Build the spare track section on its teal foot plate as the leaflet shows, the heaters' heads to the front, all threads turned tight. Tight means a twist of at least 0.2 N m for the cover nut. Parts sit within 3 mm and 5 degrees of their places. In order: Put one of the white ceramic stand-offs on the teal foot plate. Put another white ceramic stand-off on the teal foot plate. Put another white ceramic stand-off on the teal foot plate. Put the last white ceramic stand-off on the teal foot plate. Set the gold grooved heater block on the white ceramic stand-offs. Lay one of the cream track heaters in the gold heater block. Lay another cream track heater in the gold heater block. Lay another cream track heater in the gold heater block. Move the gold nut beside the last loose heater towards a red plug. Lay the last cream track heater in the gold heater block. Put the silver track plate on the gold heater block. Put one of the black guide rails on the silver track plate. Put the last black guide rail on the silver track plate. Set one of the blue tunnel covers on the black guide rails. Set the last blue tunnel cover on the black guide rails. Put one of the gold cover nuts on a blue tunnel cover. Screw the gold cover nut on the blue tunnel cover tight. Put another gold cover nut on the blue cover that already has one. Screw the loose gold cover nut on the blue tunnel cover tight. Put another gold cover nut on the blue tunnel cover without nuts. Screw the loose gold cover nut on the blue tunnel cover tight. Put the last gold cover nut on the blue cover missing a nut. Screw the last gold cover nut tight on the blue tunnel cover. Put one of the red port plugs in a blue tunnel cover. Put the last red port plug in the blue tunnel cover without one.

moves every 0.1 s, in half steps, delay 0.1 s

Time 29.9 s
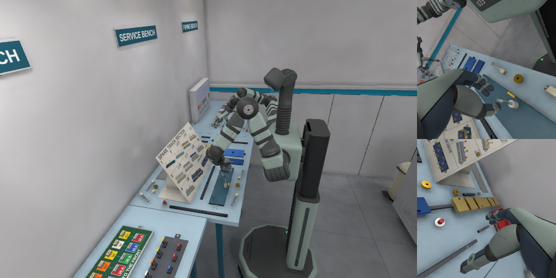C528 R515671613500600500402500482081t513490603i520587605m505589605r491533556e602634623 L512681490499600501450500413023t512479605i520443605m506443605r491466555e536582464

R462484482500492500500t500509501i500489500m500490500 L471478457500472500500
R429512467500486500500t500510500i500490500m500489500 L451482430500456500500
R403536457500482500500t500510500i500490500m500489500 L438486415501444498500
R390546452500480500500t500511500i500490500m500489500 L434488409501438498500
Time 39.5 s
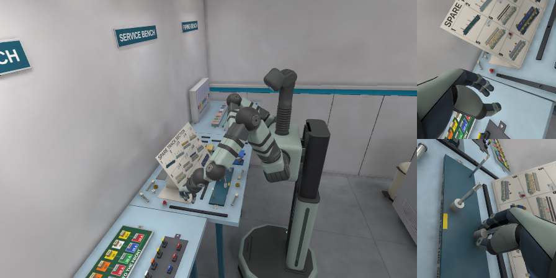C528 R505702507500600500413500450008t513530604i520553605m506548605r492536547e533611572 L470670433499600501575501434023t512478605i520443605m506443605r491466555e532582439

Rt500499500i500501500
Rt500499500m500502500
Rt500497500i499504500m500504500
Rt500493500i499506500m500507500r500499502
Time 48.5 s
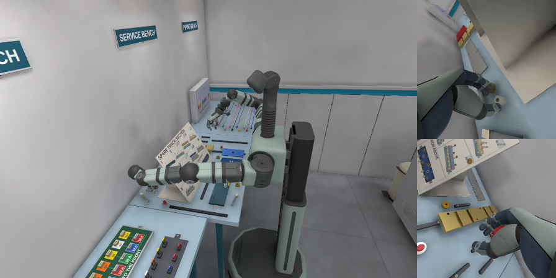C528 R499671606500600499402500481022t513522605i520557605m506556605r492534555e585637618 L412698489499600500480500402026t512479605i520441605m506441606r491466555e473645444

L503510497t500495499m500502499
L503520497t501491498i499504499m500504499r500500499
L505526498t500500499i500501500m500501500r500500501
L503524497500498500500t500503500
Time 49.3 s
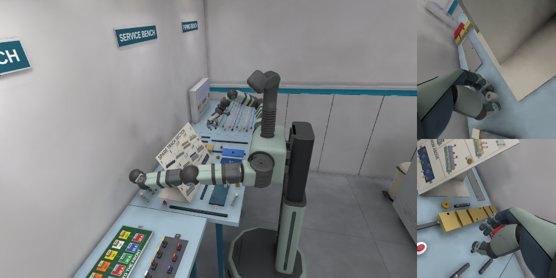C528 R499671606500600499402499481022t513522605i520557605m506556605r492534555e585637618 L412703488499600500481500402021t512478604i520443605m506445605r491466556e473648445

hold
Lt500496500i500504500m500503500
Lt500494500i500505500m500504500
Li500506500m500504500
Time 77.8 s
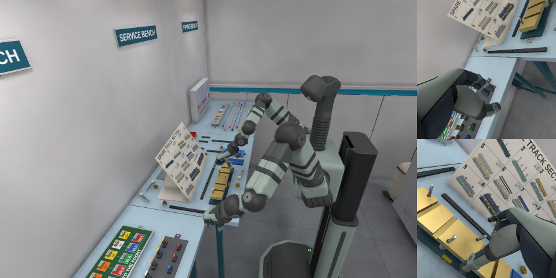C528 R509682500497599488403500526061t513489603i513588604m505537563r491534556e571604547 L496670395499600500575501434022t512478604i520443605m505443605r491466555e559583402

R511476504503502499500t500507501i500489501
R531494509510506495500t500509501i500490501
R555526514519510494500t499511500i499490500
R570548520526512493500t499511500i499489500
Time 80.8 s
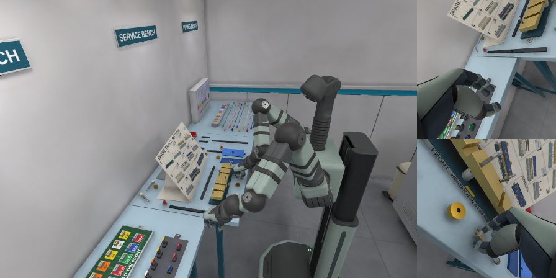C528 R533705509508598518409500542008t513525604i512555606m505537562r492534555e562603520 L496670395499600500575501434022t512478604i520443605m505443605r491466555e559583402

Rt500503501i501493500
Rt500503500i501492499
Rt500504500i501491499
Rt500502500i501494499
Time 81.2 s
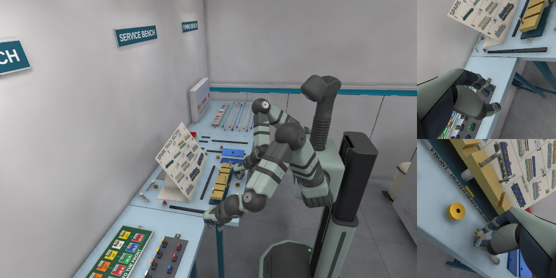C528 R533705509508598518409499542004t513528605i513553606m505537562r492534555e562603520 L496670395499600500575501434022t512478604i520443605m505443605r491466555e559583402

Rt501508498i502489497m500500499r500500499
Rt501516494i503481493m500500497r500500497
R504504500t502522491i505476489
R504488500m500500497r500500498
R504464500498498499500t502521491i505475489m500500497r500500498
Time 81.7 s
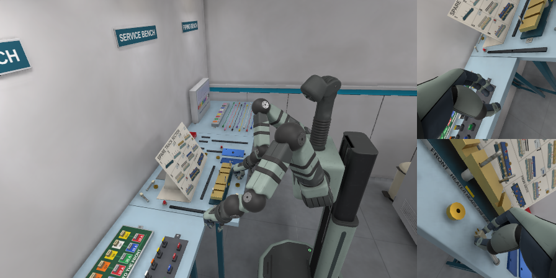C528 R533705509508598518409499542001t513530604i513551606m505537560r492534553e562603520 L496670395499600500575501434022t512478604i520443605m505443605r491466555e559583402

R499438497500484500500t501517494i503481493r500500498
R495422492500466500500t501511497i502487496m500500497r500500498
R493426485500452500500t501511496r500500498e557468570
R489440483500442500500t502514495i503485494m500500498r500500498
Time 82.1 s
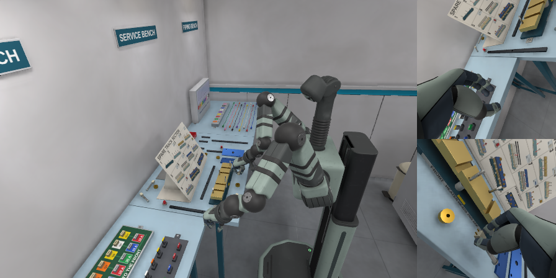C528 R533694508506598519404500530002t513529605i513550606m505537557r492534551e571595527 L496670395499600500575501434022t512478604i520443605m505443605r491466555e559583402

R485454484500438500500t502517494i503482493m500500498r500501498
R485462488500438500500t502519493i503481492m500500498r500501498
R489470496500436500500i503482493m500500498
R492480505502436501500t501512496i502488496m500501498r500501499
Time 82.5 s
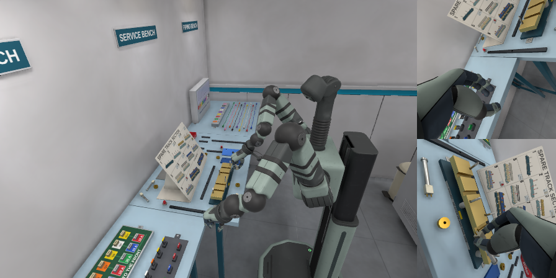C528 R529683504497598519401500485002t513529605i513550606m505537554r492535548e581594545 L496670395499600500575501434022t512478604i520443605m505443605r491466555e559583402

R494492515502436501500
R496502522500436500500i502488496r500501499
R496514533500436500500e533572577
R496524539501436503500t501514495i502486495e527570564
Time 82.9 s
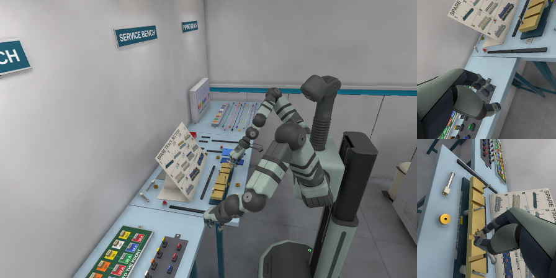C528 R527681506488598516420500441003t513528605i513550606m505538553r492536547e590604564 L496670395499600500575501434022t512478604i520443605m505443605r491466555e559583402

R497528542501436503500t502516494i503484494e521558546
R499530542501438503500t502518493i503482493
R500532534501448503500t502520492i504480492
R501530526502460501500t502522491i504478490
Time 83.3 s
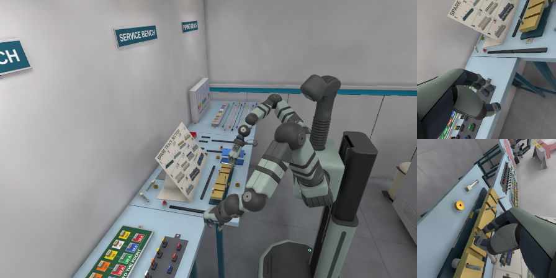C528 R526686515481598508456499410002t513529605i513550606m505538553r492536547e595617575 L496670396499600500575501434022t512478604i520443605m505443605r491466555e559583402

R501520513502476501500t501517494i503483493
Rt501511496i502488496
R503500499
hold
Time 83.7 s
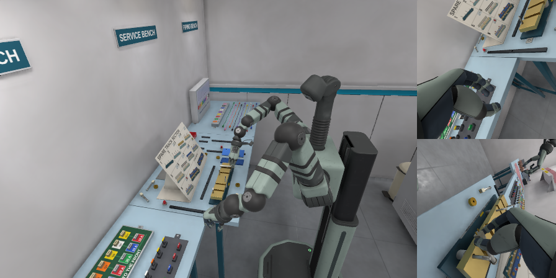C528 R525691519479598505474499403003t513529605i513550606m505538553r492536547e594620576 L496670396499600500575501434022t512478604i520443605m505443605r491466555e559583402

hold
R502504501502500505500
R502508501503498510500
R503512499504496508500
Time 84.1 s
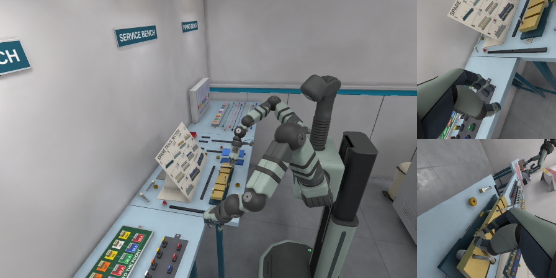C528 R525691519477597506474499403003t513528604i513550606m505538553r492536547e595620576 L496670396499600500575501434022t512478604i520443605m505443605r491466555e559583402

R502512501
R502512501
R500512500
R503508499
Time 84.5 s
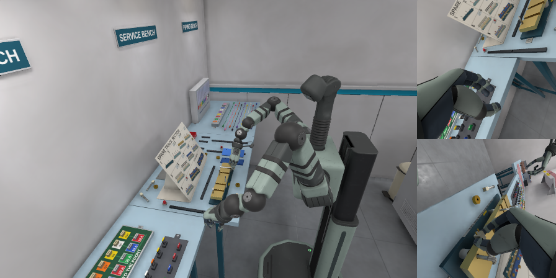C528 R525694519474596507476500403003t513529604i513550606m505538553r492536547e594621577 L496670396499600500575501434022t512478604i520443605m505443605r491466555e559583402

hold
hold
Rt501510497i501490497
Rt501504499i501496499
Rt500499500i500500499
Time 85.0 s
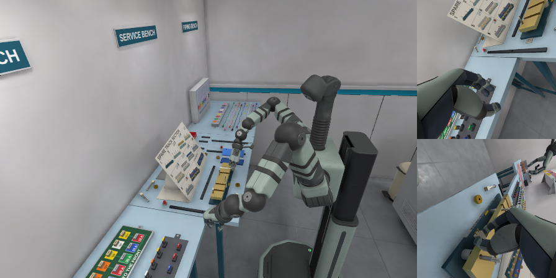C528 R525695519474596507476500403003t513529604i513550606m505538553r492536547e594622577 L496670396499600500575501434022t512478604i520443605m505443605r491466555e559583402

Ri500501500
Rt500499500
Ri500501500
Rt500498500i500502500
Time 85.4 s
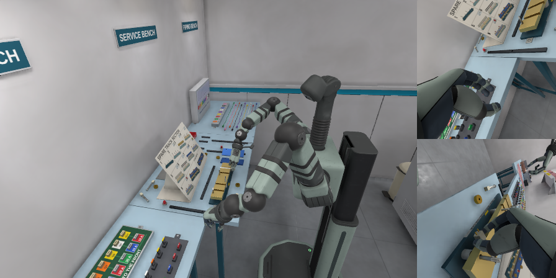C528 R525695519474596507476500403006t513527605i513552606m505538553r492536547e594622577 L496670396499600500575501434022t512478604i520443605m505443605r491466555e559583402

Rt500495500i499506500m500500502r500499502
Rt500495500i500505499m500499503r500499504
Rt500497500i500503499m500499506r500499504
Rm500499503r500499505
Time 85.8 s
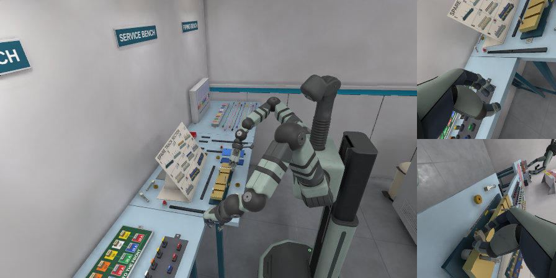C528 R525695519474596507476500403012t513523605i513556606m505538554r492535549e594622577 L496670396499600500575501434022t512478604i520443605m505443605r491466555e559583402

Rm500498504r500499504
Ri500499500m500499503r500499504
R502488501m500499503
R500472500m500500502
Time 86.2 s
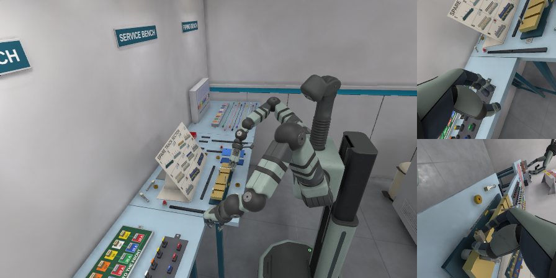C528 R525695519474596507476500403012t513522605i513557605m505536560r492534555e594621577 L496670396499600500575501434022t512478604i520443605m505443605r491466555e559583402

R501456498
R503444499m500501501
R503448499m500501501
R503458499m500501501
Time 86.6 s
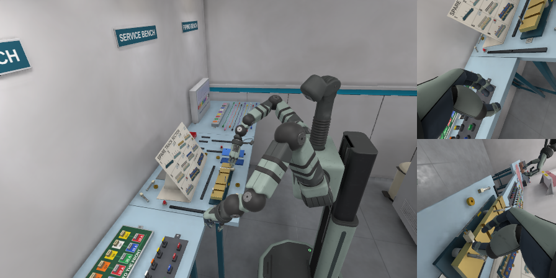C528 R525687519474596507476500403012t513522605i513557605m505536561r492534555e596618576 L496670396499600500575501434022t512478604i520443605m505443605r491466555e559583402

R502476501
hold
hold
hold
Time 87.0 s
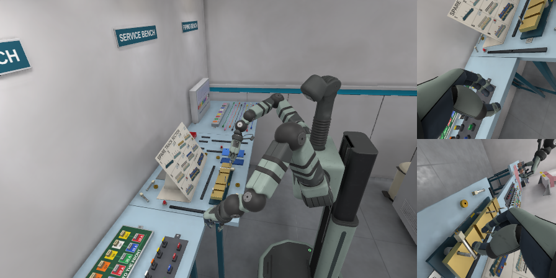C528 R525681519474596507476500403012t513522605i513557605m505536562r492534555e598616575 L496670396499600500575501434022t512478604i520443605m505443605r491466555e559583402

hold
hold
hold
R501500498
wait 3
Li500499500
Lt500506501i499492502m499505497
Lt500517502i497481502m499517484
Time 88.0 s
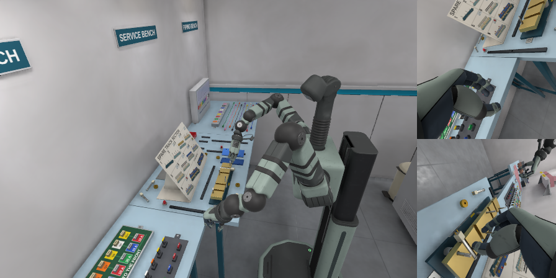C528 R525681519474596507476500403012t513522605i513557605m505537562r492534555e598616575 L496670396499600500575501434023t512478604i520443605m505443605r491466555e559583402

Lt501526500i497474500m500520469
Lt501526498i496477497m500513466
Li495487497m501503476
hold
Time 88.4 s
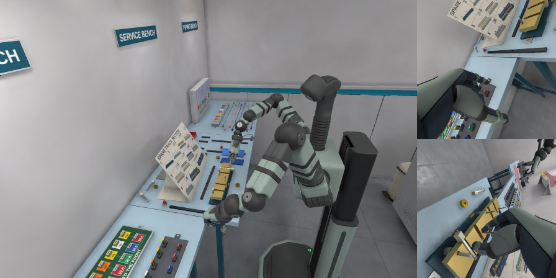C528 R525681519474596507476500403012t513522605i513557605m505537562r492534555e598616575 L496670396499600500575501434054t513506605i516414605m505464570r491466555e559583402

Li498498499m500500496
Lm500500498
hold
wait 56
L502504501501498498500
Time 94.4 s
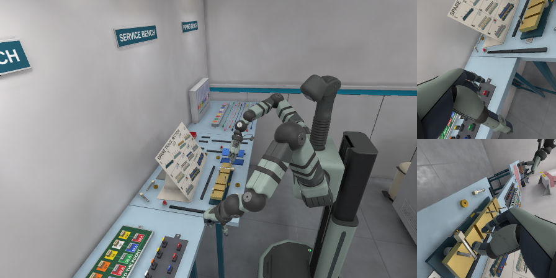C528 R525681519474596507476500403012t513522605i513557605m505537562r492534555e598616575 L496670396499600500575501434061t513510603i513411604m505463562r491466555e559583402

L501510503502496494500e498504489
L498516506505492491500e498506478
R503498499 L497522507506488489500e496506471
L498528512507486486500e496508466
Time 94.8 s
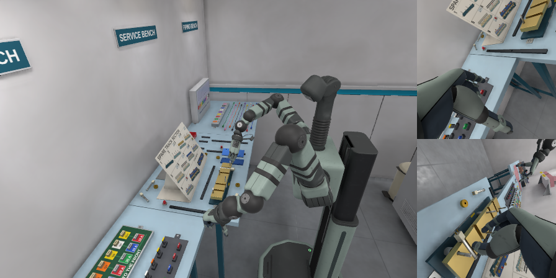C528 R525681519474596507476500403012t513522605i513557605m505537562r492534555e598616575 L496673397504600503578498437061t513510603i513411604m505463562r491466555e559583400

L497530518509484482500e496512460
L496530522510482480500e496516454
L496526528510480478500e496518447
L496520533510476478500e498520444
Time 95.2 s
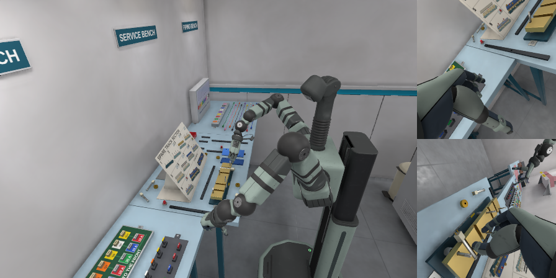C528 R525681519474596507476500403012t513522605i513557605m505537562r492534555e598616575 L495680401518598511585491447061t513510603i513411604m505463562r491466555e558585391

L495512537510476478500e498524442
L496506539509480482500e498532437
L496502539509488488500e499538435
L496498535504500500500e497548433
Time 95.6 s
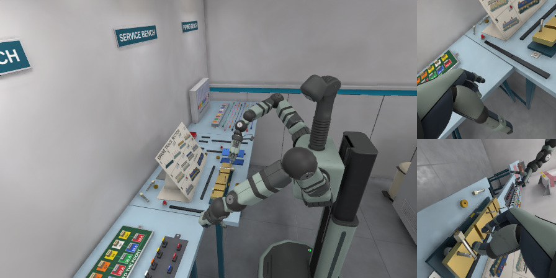C528 R525681519474596507476500403012t513522605i513557605m505537562r492534555e598616575 L494682411530592523590481460061t513510603i513411604m505463562r491466555e558593374

L495494526498512510500e498556431
L496490516494520515500e497560433
L499484504493524519500e500564438
L501478492490522520500e502566443
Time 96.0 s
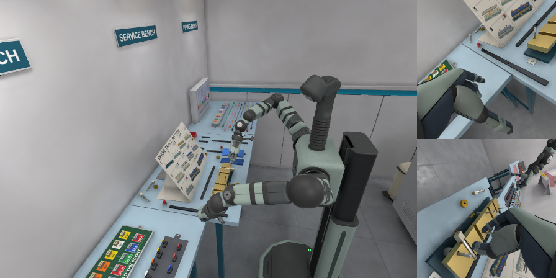C528 R525681519474596507476500403012t513522605i513557605m505537562r492534555e598616575 L492681415525595519586487451061t513510603i513411604m505463562r491466555e558602363

L504472482490520520500e506568449
L508470473490516520500e509568454
L509472465489514517500e510562461
L514476458491512514500e511554470
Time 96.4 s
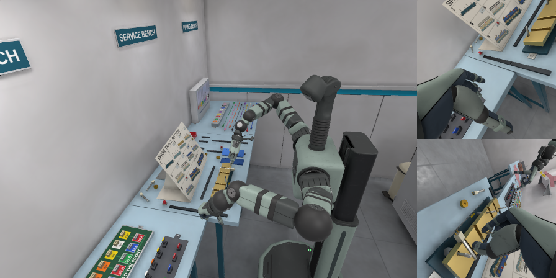C528 R525681518474596507476500403012t513522605i513557605m505537562r492534555e598616575 L492674409510599508579497439061t513510603i513411604m505463562r491466555e561621348

L514480456491508512500e512552474
L515482459492506510500e509544482
L516486463493506508500e509534486
L514490469493504506500e508526490
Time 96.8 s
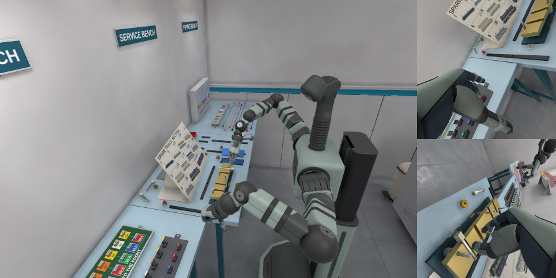C528 R525681518474596507476500403012t513522605i513557605m505537562r492534555e598616575 L495671400503600503576500435061t513510603i513411604m505463562r491466555e564630344

L513494477494502504500e505520493
L509496486
hold
L502498501500502500500
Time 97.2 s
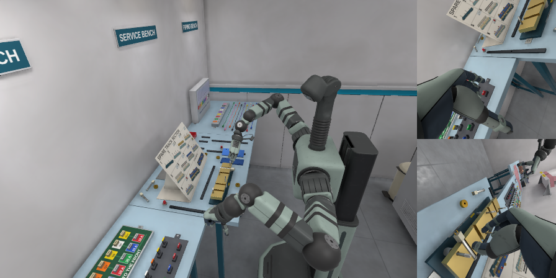C528 R525681518474596507476500403012t513522605i513557605m505537562r492534555e598616575 L496670396500600500575500434061t513510603i513411604m505463562r491466555e565635342

hold
hold
hold
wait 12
R507488515498510499500 L508498518499498502500t500494501i500507501
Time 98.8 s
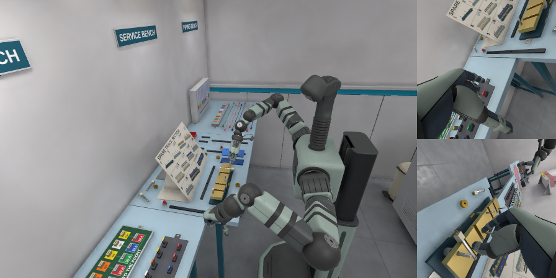C528 R525681518474596507476500403012t513522605i513557605m505537562r492534555e598616575 L496670396500600500575500434061t513510603i513411604m505463562r491466555e565635342

R515476535497522497500 L513498539497494501500t500491501i500510501
R525476565496538492500 L522508568497490501500t500489501i500511501e482478513
R531480588496552488500 L529522594497488503500t500489500i500510500
R535482601492558486500e567534525 L533532611497488503500t500489500i500510500
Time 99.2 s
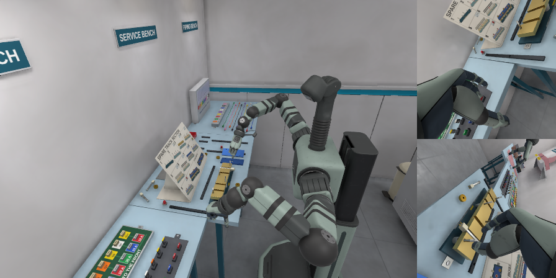C528 R529677529480598510455500411012t513522605i513557605m505537562r492534555e605617578 L499672407500600499578500438045t513500605i513422605m505463562r491466555e563632344

R535484605490562488500 L533534617497486503500t500489500i500511500
R535484605489562489500 L534534620497484503500t500489500i500511500
R536484603491562490500 L537534618497486503500t500489500
R535484601490560492500e540550513 L540536615493488506500
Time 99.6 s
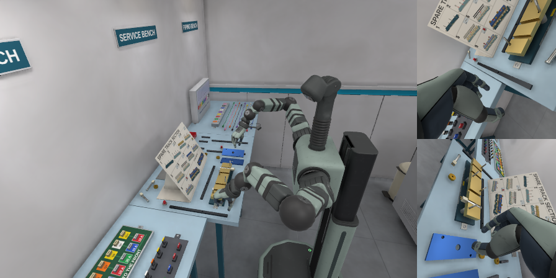C528 R537674554495600507416499445012t513522605i513557605m505537562r492534555e623628584 L507681435498600494585499447022t513485605i513437605m505463562r491466555e548611364

R533484594489556494500 L542536610488488508500t500499500i500504500
R528488574491544496500 L545534602483490511500t500501500i500501500
R521490553493532497500 L548532595481492512500t500497499i500504499m500500499
R514492531496522499500 L550532589478494513500t500499500i499500500m500501500
